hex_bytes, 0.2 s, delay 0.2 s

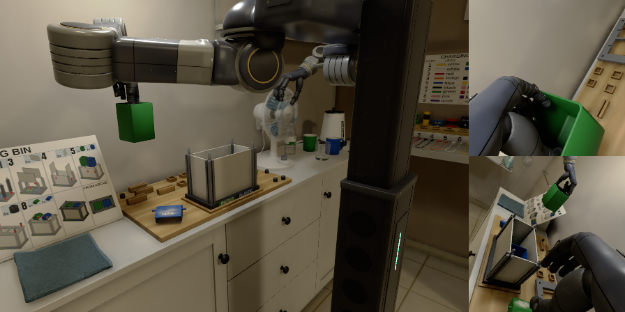R 205 94 1131, -28 95 -14, -85 -31 -42, 42, tips 15 18 124, 21 75 125, 4 75 125, -12 76 122, -28 78 110. L -313 89 884, 1 100 6, 23 5 -97, 39, tips 12 -10 125, 21 -84 127, 6 -44 74, -10 -40 66, -22 -39 59. Base. Camera 449, -1 27 96, 100 2 0

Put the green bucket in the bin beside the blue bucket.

8017FC7FF8008008008EF800800800800800800800800800800800800800800800A357CC7B68027FC82953A800800800800800800800800800800800800800800800800800800
